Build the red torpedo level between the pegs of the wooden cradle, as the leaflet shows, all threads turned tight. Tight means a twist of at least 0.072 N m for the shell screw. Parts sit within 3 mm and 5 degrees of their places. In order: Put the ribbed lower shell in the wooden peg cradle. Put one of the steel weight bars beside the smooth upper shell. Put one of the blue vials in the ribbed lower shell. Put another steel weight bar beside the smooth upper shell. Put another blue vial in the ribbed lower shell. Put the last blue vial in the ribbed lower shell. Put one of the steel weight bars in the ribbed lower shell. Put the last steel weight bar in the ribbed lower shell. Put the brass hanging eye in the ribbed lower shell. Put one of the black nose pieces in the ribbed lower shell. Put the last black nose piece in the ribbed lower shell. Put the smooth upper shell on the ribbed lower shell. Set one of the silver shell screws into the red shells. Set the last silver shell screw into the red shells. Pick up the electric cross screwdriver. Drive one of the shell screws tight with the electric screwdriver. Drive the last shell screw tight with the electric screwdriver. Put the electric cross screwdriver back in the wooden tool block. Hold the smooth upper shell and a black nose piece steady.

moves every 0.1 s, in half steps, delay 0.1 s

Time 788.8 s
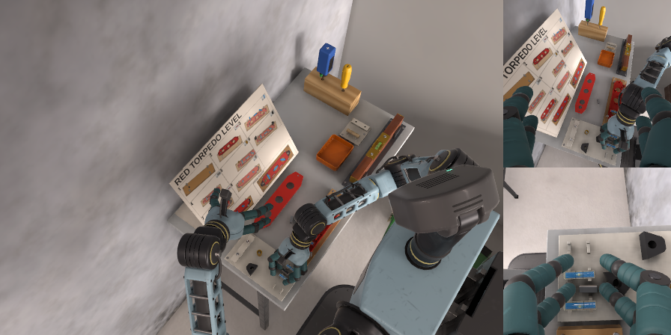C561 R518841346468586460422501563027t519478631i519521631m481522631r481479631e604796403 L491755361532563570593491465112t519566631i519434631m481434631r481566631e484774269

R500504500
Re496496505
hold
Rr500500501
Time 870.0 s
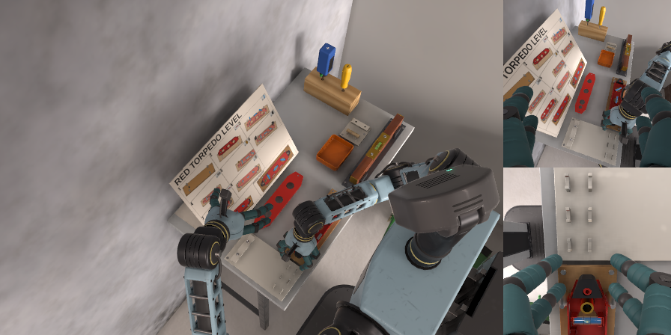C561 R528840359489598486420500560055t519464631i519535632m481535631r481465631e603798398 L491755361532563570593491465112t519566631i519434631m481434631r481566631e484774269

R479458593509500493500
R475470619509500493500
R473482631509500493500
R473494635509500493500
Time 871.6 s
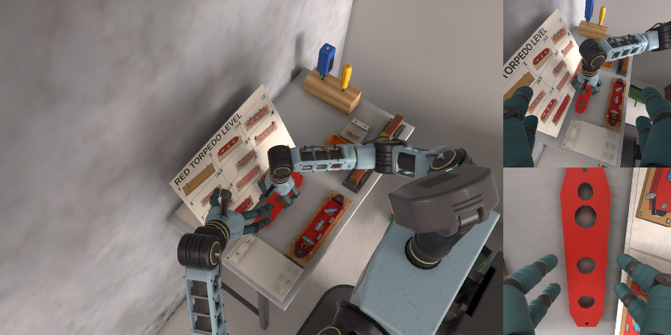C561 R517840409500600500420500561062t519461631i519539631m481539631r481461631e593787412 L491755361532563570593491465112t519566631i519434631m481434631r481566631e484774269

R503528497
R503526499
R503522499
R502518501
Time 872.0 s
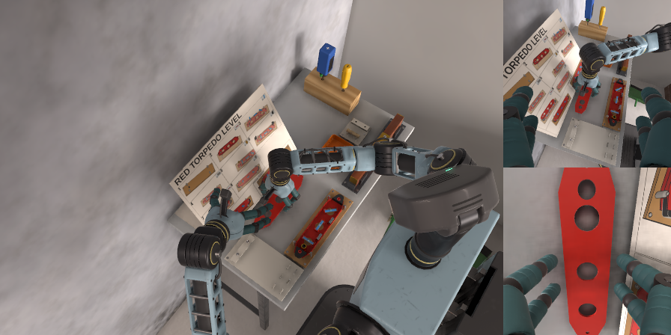C561 R517844408500600500420500560062t519461631i519539631m481539631r481461631e593788411 L491755361532563570593491465112t519566631i519434631m481434631r481566631e484774269

hold
hold
R503502499
hold
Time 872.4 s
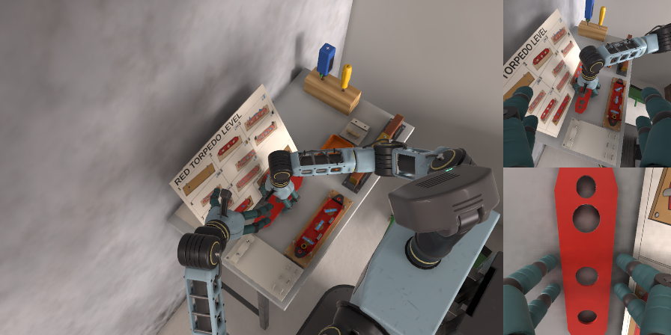C561 R517847408500600500420500561062t519461631i519539631m481539631r481461631e593788410 L492755361532563570593491465112t519566631i519434631m481434631r481566631e484774269

hold
Rt500505500i500495500m500495500r500505500
hold
Rm500495500r500505500
Rt500505500i500495500m500495500r500505500
Rt500505500i500495500m500495500r500505500
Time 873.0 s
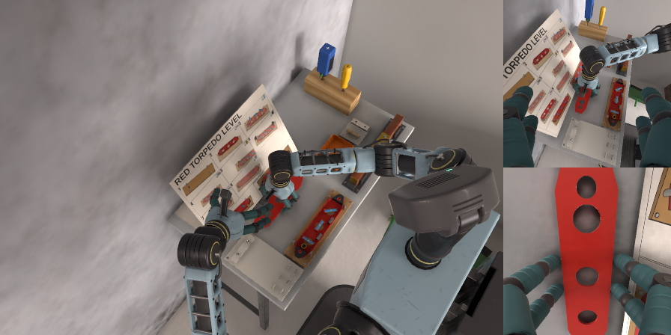C561 R517846408500600500420500560056t519465631i519537631m481535631r481465631e593788410 L491755361532563570593491465112t519566631i519434631m481434631r481566631e484774269

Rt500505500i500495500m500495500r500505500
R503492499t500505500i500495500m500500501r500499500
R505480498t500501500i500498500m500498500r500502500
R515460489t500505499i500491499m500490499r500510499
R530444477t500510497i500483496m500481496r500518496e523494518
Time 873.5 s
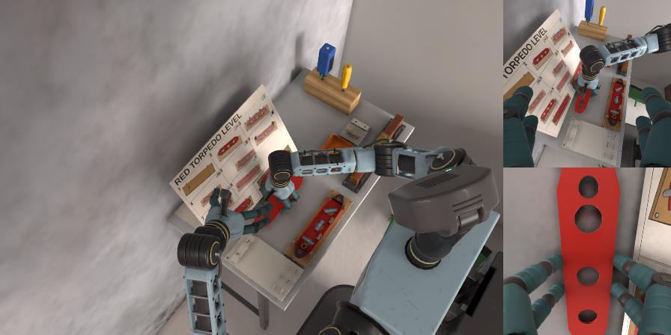C561 R517846408500600500420500560051t519468632i519535631m481535632r481466631e594788410 L491755361532563570593491465112t519566631i519434631m481434631r481566631e484774269

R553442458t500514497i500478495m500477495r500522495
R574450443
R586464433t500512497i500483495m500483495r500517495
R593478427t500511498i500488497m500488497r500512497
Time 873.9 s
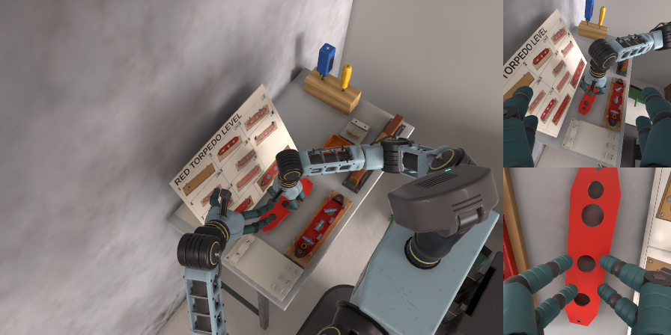C561 R524837403499600500420499561022t519479629i519518628m481516628r481484628e600788413 L491755361533563570593491465112t519566631i519434631m481434631r481566631e484774269

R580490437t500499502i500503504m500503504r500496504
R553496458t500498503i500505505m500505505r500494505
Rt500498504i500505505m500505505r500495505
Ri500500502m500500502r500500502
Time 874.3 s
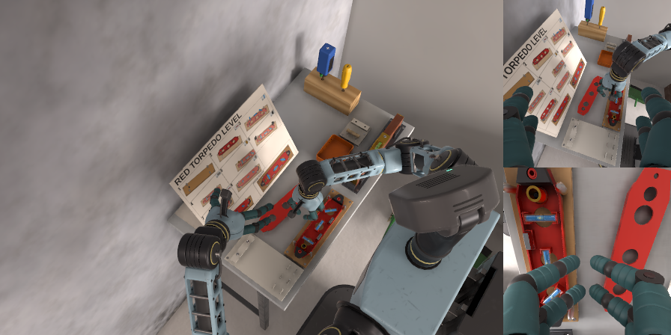C561 R537834393499600500420499561013t519484629i519513629m481512629r481488629e610790413 L492755361532563570593491465112t519566631i519434631m481434631r481566631e484774269

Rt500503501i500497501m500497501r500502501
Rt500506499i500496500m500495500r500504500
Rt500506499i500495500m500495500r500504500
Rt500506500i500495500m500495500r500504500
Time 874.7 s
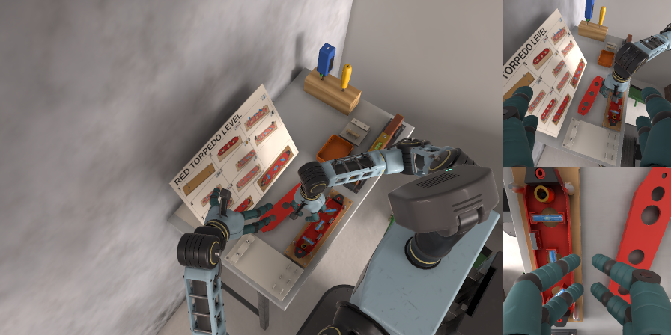C561 R538834392500600500420500561010t519486631i519512631m481511631r481489631e611790412 L491755361532563570593491465112t519566631i519434631m481434631r481566631e484774269

Rt500504500i500495500m500495500r500504500
R497500503500502500500t500491500i500510500m500511500r500490500
R479502515500508500500t500477500i500523500m500524500r500477500
R458506531500514500500t500470500i500531500m500532500r500469500
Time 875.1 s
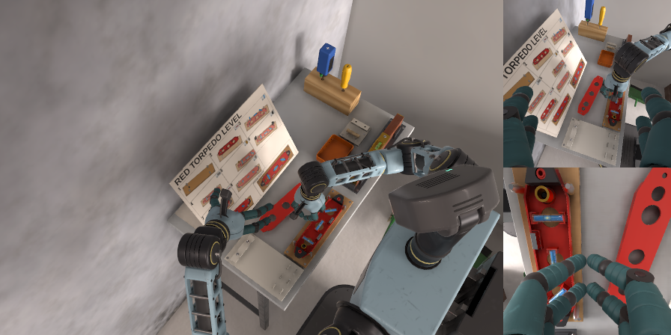C561 R537834392500600500421500561002t519490631i519509631m481508631r481491631e611790412 L491755361532563570593491465112t519566631i519434631m481434631r481566631e484774269

R434512547500518500500r500476500
R425520555500520500500
R434528547501518503500
R455530534501516503500
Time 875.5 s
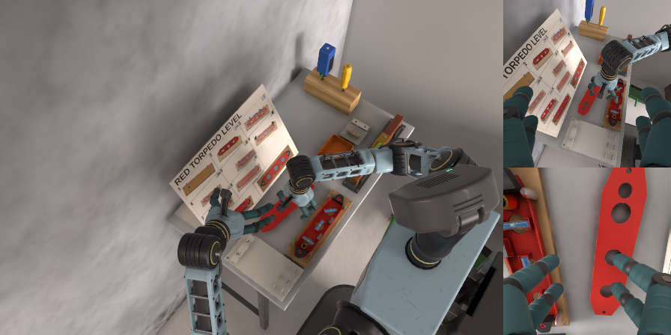C561 R528836399501600499426501568059t519462631i519537631m481537632r481463631e603790412 L491755361532563570593491465112t519566631i519434631m481434631r481566631e484774269

R476522518
hold
R499502502
hold
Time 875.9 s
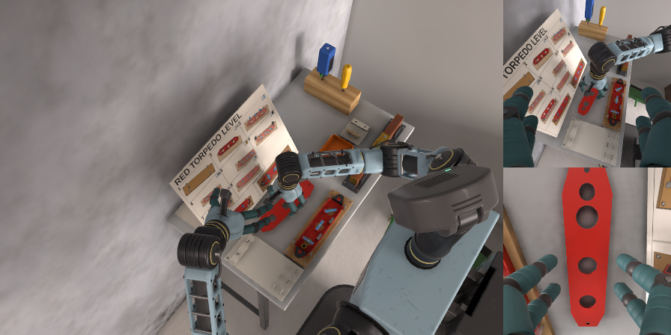C561 R522840403500600500431501573062t519461631i519539631m481539631r481461631e598790410 L491755361532563570593491465112t519566631i519434631m481434631r481566631e484774269

hold
R503512499
R503522499
R503528499
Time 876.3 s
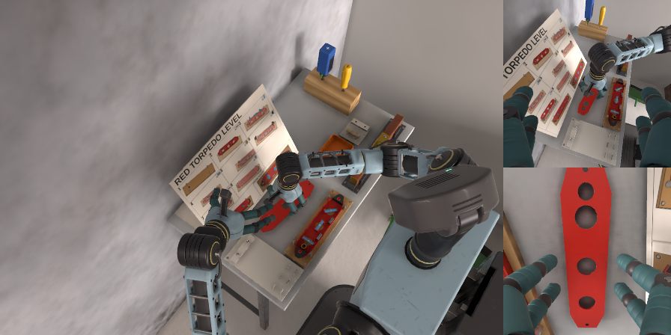C561 R522841403500600500431500573062t519461631i519539631m481539631r481461631e598790410 L491755361532563570593491465112t519566631i519434631m481434631r481566631e484774269

R503526499
R503522499
R503518499
hold
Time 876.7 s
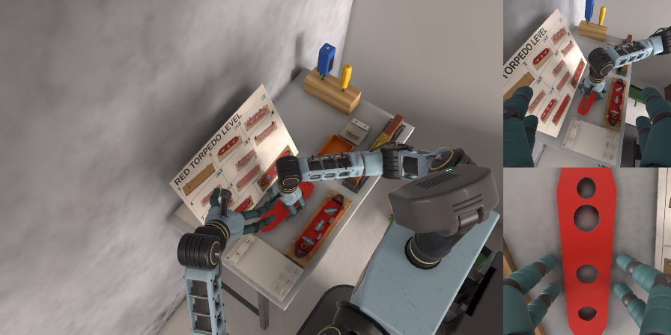C561 R522846403500600500431500573062t519461631i519539631m481539631r481461631e599790409 L491755361532563570593491465112t519566631i519434631m481434631r481566631e484774269

hold
hold
Rt500505500i500495500m500495500r500505500
hold
R500502500t500505500i500495500r500505500
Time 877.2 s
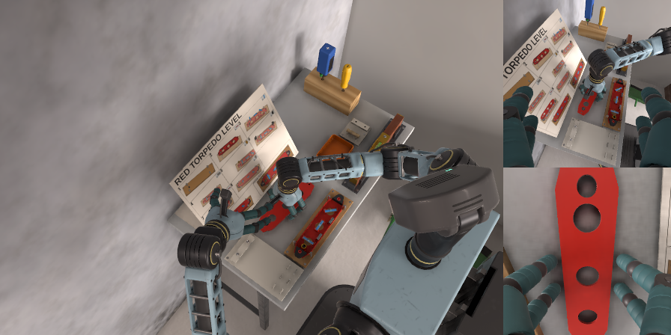C561 R522847403500600500431500573061t519461631i519539631m481539631r481461631e599791409 L491755361532563570593491465112t519566631i519434631m481434631r481566631e484774269

Rt500505500i500495500m500495500r500505500
Rt500505500i500495500m500495500r500505500
Rt500501500i500499500
Rt500499500m500495500r500505500
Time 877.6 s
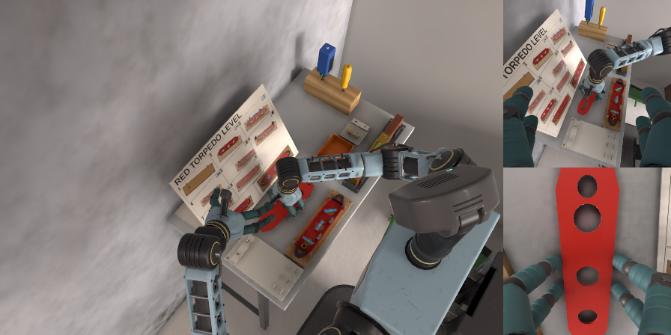C561 R522846403500600500431500573051t519467631i519534631m481535631r481466631e599791409 L492755361532563570593491465112t519566631i519434631m481434631r481566631e484774269

R503500499m500495500r500505500
R503494499r500501500
R503482497t500503499i500496499m500496499r500504499
R508464495500498500500t500508499i500488498m500489498r500512498
R518450488500496500500t500513498i500481496m500481496r500520496
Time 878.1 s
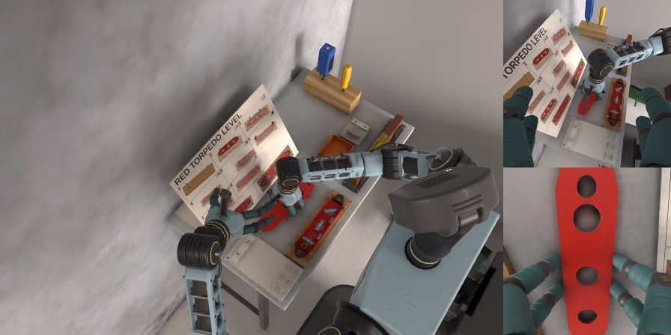C561 R522846403500600500431500573052t519466631i519534631m481534631r481466631e599791409 L491755361532563570593491465112t519566631i519434631m481434631r481566631e484774269

R538446474500492500500t500514498i500479496m500479495r500522495
R557448458500490500500
R574460447500488500500m500479495
R581472441500488500500
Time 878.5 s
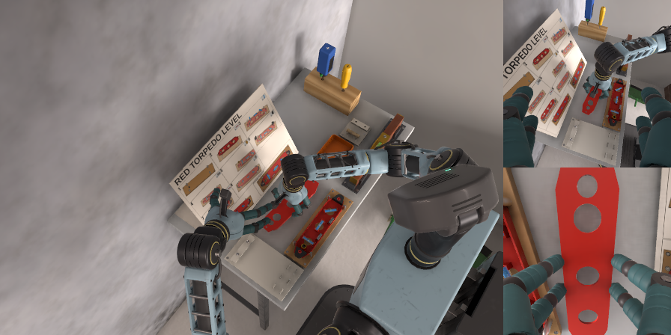C561 R527837400500600500429499570048t519468631i519533631m481533631r481468631e603790411 L491755361532563570593491465112t519566631i519434631m481434631r481566631e484774269

R584486438498488499500i500479495
R582498438499488497500e559498504
R570510446499488497500e551498503
R555518459499488497500
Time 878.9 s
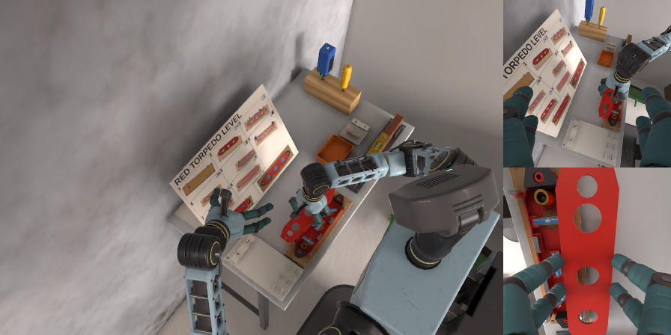C561 R540834390499600500424499565048t519468631i519533631m481533631r481468631e613791411 L492755361532563570593491465112t519566631i519434631m481434631r481566631e484774269

R535516477
hold
R506502496500498500500
hold
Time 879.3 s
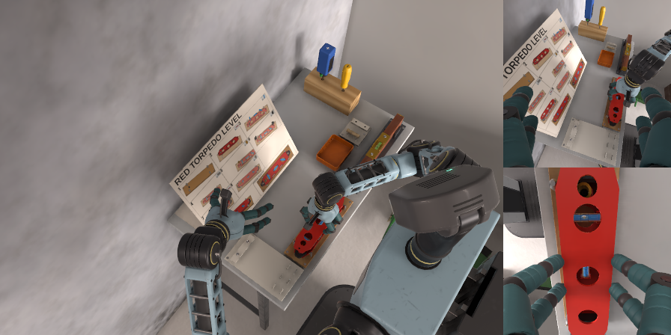C561 R547836385500600500421500561048t519468631i519533631m481533631r481468631e619790411 L491755361532563570593491465112t519566631i519434631m481434631r481566631e484774269

hold
hold
R503502497
R503506497
R503510497498500499500
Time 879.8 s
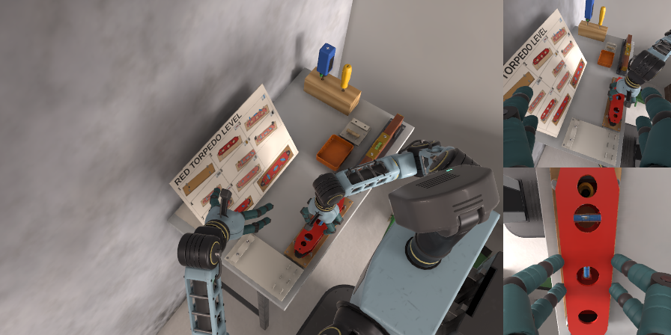C561 R547837385500600500420500561048t519468631i519533631m481533631r481468631e619790411 L491755361532563570593491465112t519566631i519434631m481434631r481566631e484774269

R503510497
R503512499
R503512499
R503512499
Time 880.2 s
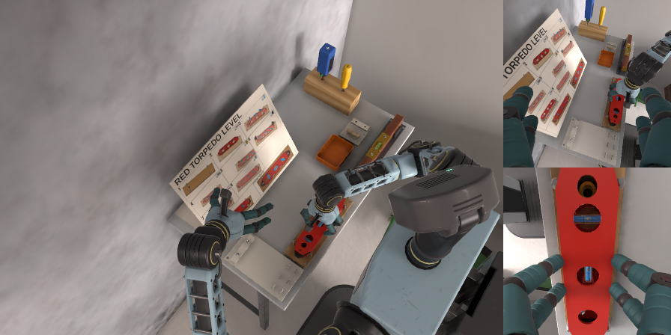C561 R548839384500600499420500561048t519468631i519533631m481533631r481468631e619791411 L491755361532563570593491465112t519566631i519434631m481434631r481566631e484774269

R503512499
R503512499
R502510501
R500510500
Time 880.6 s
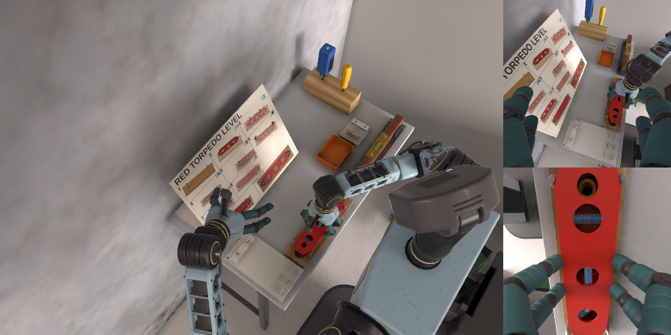C561 R548840384500600499420500561048t519468631i519533631m481533631r481468631e620791411 L492755361532563570593491465112t519566631i519434631m481434631r481566631e484774269

R501498498500500500500
hold
hold
hold
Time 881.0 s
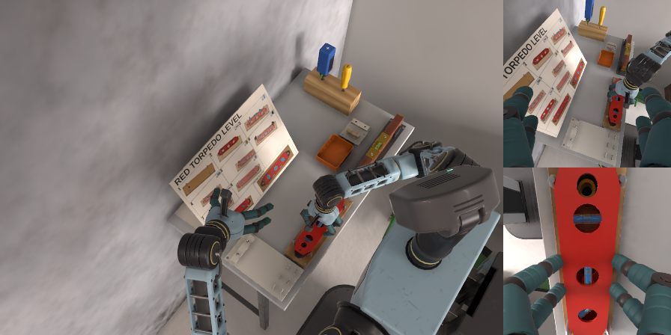C561 R547840385500600499421500561048t519468631i519533631m481533631r481468631e620791411 L491755361532563570593491465112t519566631i519434631m481434631r481566631e484774269

R503500499
hold
hold
R503498499503500499500
R503500499
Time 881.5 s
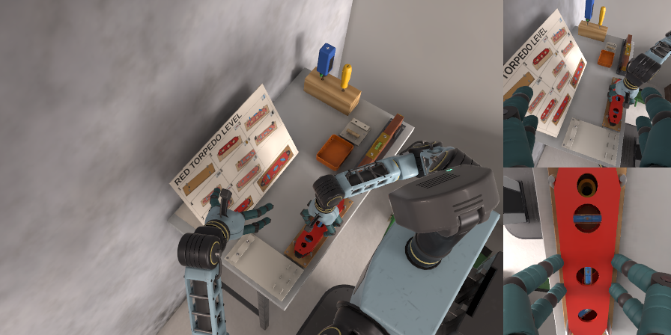C561 R548840385500600499421500561048t519468631i519533631m481533631r481468631e620791411 L491755361532563570593491465112t519566631i519434631m481434631r481566631e484774269

R503504499
R503508499
R502508501
R502510501
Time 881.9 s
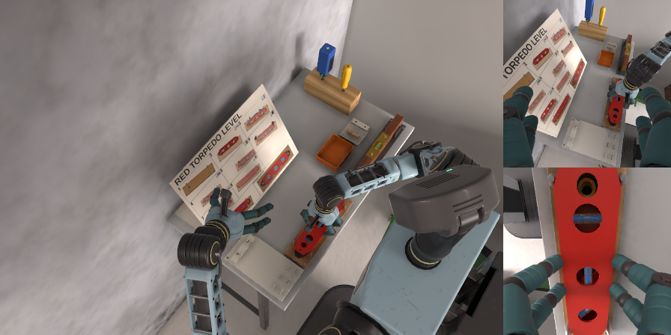C561 R548840385500600500421500561048t519468631i519533631m481533631r481468631e620791411 L492755361532563570593491465112t519566631i519434631m481434631r481566631e484774269

R500500500500500500500
R501492498
hold
hold
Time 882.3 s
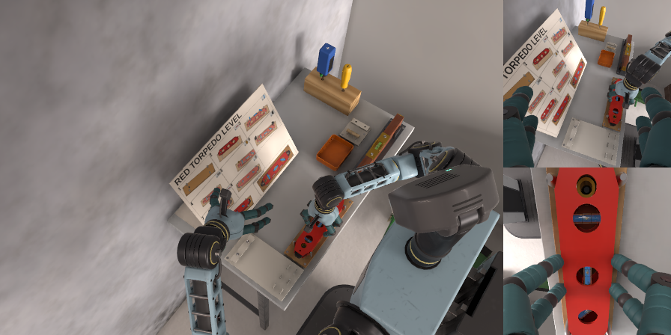C561 R548841385500600500421500561048t519468631i519533631m481533631r481468631e620791411 L491755361532563570593491465112t519566631i519434631m481434631r481566631e484774269

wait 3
R503498499
hold
R504500500
R503504499
R503506499
R502508501
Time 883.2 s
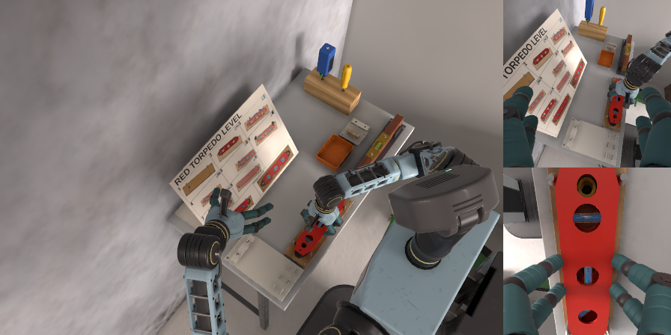C561 R548840385500600500421500561048t519468631i519533631m481533631r481468631e620791411 L491755361532563570593491465112t519566631i519434631m481434631r481566631e484774269

hold
R501504498
R501502498
R501502498
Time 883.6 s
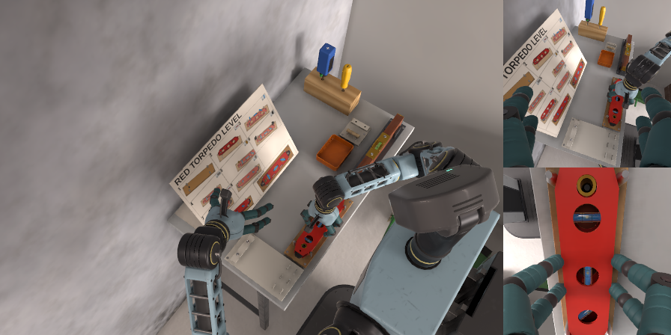C561 R548842385500600500421500561048t519468631i519533631m481533631r481468631e620791411 L491755361532563570593491465112t519566631i519434631m481434631r481566631e484774269

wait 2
Rt500506499i500490498m500490498r500511498
Rt500499500i500499500m500499500r500499500
Rt500498500i500502500m500502500r500498500
Rt500496500i500504500m500504500r500496500
Rt500496500i500504500m500504500r500496500
hold
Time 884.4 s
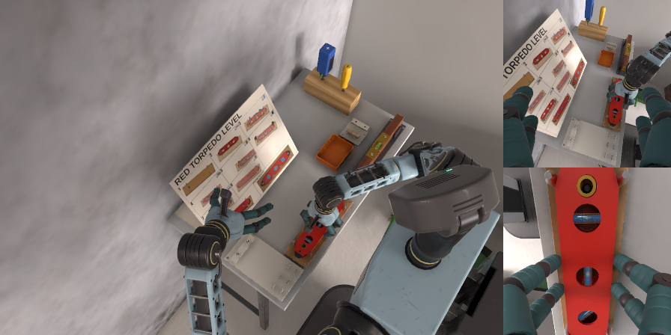C561 R548842385500600500421500561054t519465631i519536631m481536631r481465631e620791410 L491755361532563570593491465112t519566631i519434631m481434631r481566631e484774269

Rr500497500
Rt500499500
Rr500499500
hold
R503496499
R503492499
R498474499
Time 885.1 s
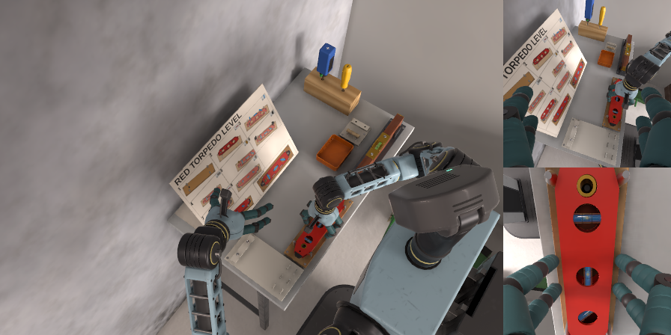C561 R548842385500600500421500561059t519462631i519538631m481538631r481462631e620791410 L491755361532563570593491465112t519566631i519434631m481434631r481566631e484774269

R493452497
R480440490
R463446484
R460462482
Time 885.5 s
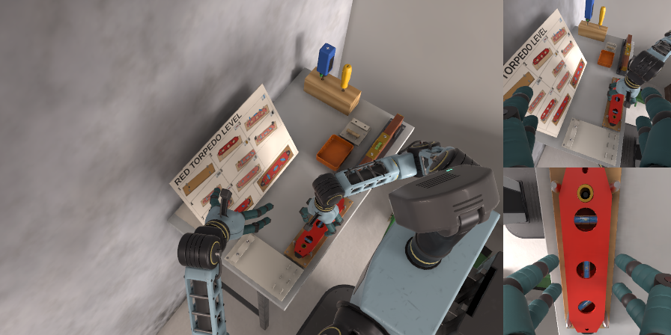C561 R546836384500600500421500561059t519462631i519538631m481538631r481462631e618791411 L492755361532563570593491465112t519566631i519434631m481434631r481566631e484774269

R470480488
hold
hold
hold
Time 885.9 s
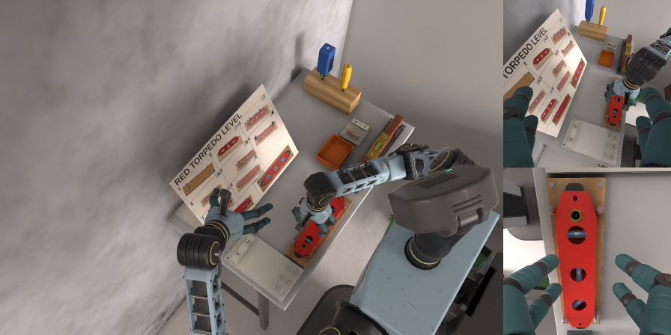C561 R541831382500600500421500561059t519462631i519538631m481538631r481462631e611792410 L491755361532563570593491465112t519566631i519434631m481434631r481566631e484774269

Rt500499500
Rt500495501i500504501m500504501r500496501
Rt500486502i500513502m500514502r500486502
Rt500478501i500522501m500522501r500478501
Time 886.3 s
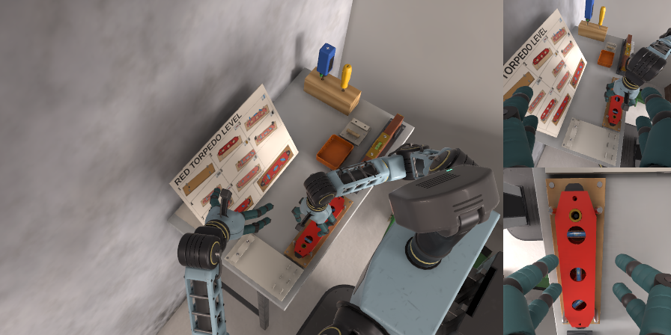C561 R541831382500600500421500561061t519461631i519538631m481538631r481462631e611792410 L491755361532563570593491465112t519566631i519434631m481434631r481566631e484774269

Rt500477499i500524499m500524499r500476499
hold
Rr500490498
Rm500504499
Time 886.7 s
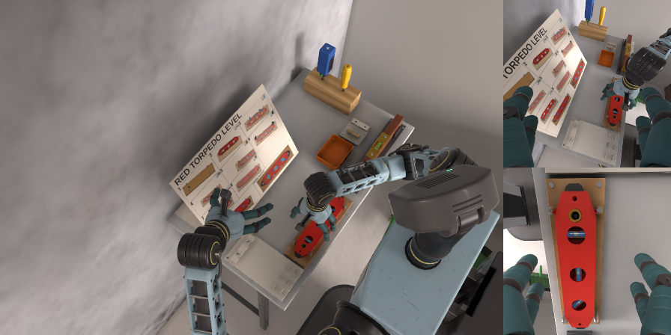C561 R541831382500600500421500561109t519436632i519562632m481562632r481438632e611792410 L491755361532563570593491465112t519566631i519434631m481434631r481566631e484774269

Ri500502500
R501500498500502500500t500505500i500494500m500494500r500506500
R496500499500510500500t500512500i500488500m500488500r500512500
R488500498499520502500t500512500i500488500m500488500r500512500
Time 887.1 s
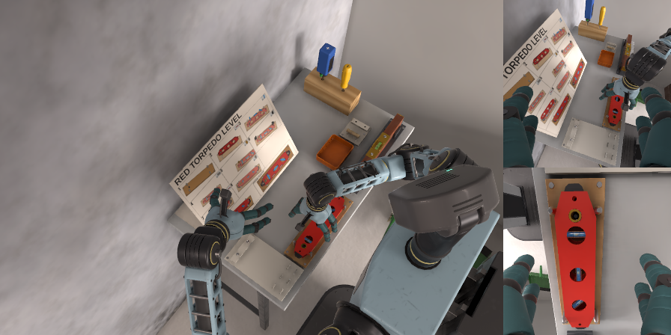C561 R541831382500600500421500561109t519437631i519563631m481563631r481437631e611792409 L491755361532563570593491465112t519566631i519434631m481434631r481566631e484774269

R475500497497530503500t500511500i500489500m500489500r500511500
R465502495497540503500t500511500i500489500m500489500r500511500
R453504494497544503500t500511495i500489496m500489496r500511497
R443504491499546504500t500511490i500489491m500489491r500511492
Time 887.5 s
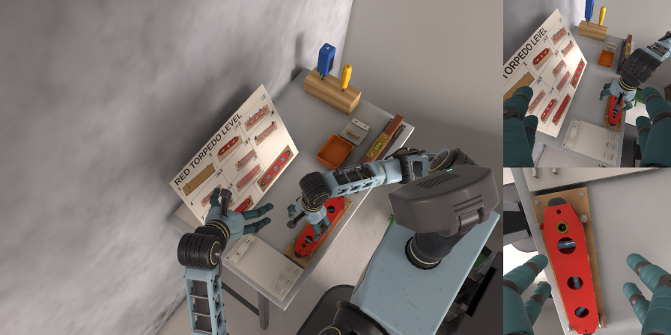C561 R536831382499600498433500574080t519452631i519549631m481549631r481451631e608794407 L491755361532563570593491465112t519566631i519434631m481434631r481566631e484774269

R435504490498548506500t500516483i500486485m500486485r500513486
R430506488498548506500t500514484i500485483m500485483r500515483
R423506487498548506500t500511488i500487487m500487487r500513486
R419506488500546506500t500509493i500490490m500491490r500510489
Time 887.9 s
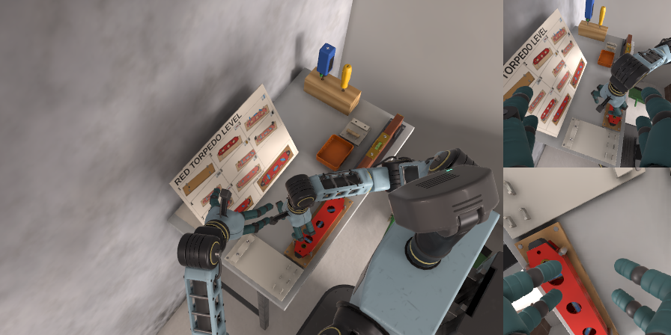C561 R525832380496600498456501590045t519470614i519532616m481532617r481467618e600796401 L491755361532563570593491465112t519566631i519434631m481434631r481566631e484774269

R415508486500546506500t500509497i500491495m500491495r500509494
R415510486500548506500t500510499i500491497m500492497r500508497
R416510484500548506500t500506500i500491499m500491499r500510499
R420510486500548506500t500504499i500494499m500494499r500506499
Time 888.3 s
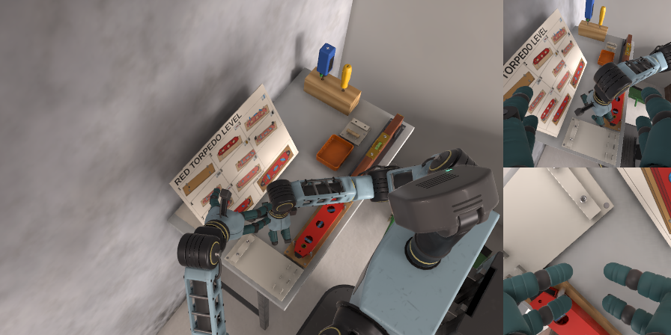C561 R511834378493600498482501598024t519481610i519521610m481522610r481478610e589796394 L491755361532563570593491465112t519566631i519434631m481434631r481566631e484774269

R423512487502546507500i500499499m500499499r500501499
R427514489502546507500t500504498i500497498m500497498r500503498
R433514489502548507500t500501500i500499500m500499500r500501500
R441514492502548507500t500502499i500496498m500495498r500505498e453478471
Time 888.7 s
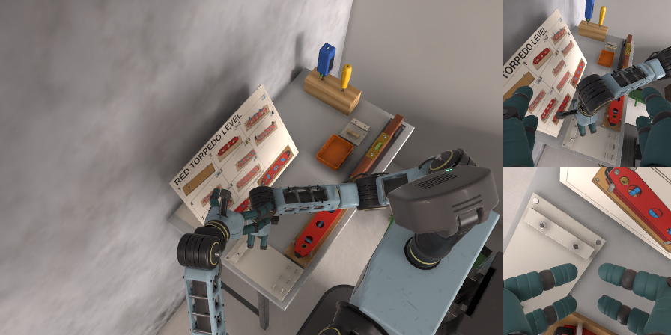C561 R498837376491600501509500600016t519485608i519517608m481517608r481482609e579794387 L491755361532563570593491465112t519566631i519434631m481434631r481566631e484774269

R451514494502548507500t500499501i500499501m500499501r500501501
R460514497503544508500i500500501
R474516501502538505500r500499501
R485516501502530505500
